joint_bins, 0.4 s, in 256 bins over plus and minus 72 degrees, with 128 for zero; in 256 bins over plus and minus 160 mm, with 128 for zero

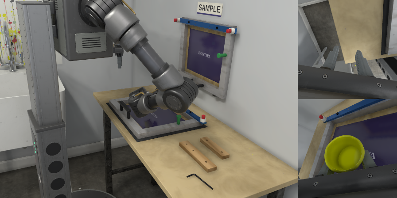R joints 38 33 -117 113 50 -39 -112, 392 -57 60, 66 55 -51, 33 -82 -47, 50. L joints 89 53 -110 124 -73 -12 129, 400 340 170, 0 0 -100, -50 -87 0, 40. Torso joints 878. Base. Camera -286 -1127 602, 49 79 -37, 86 -51 3

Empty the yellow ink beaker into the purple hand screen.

124 128 131 125 128 133 154 107 128 128 128 128 128 128 128 94 128 128 128 128
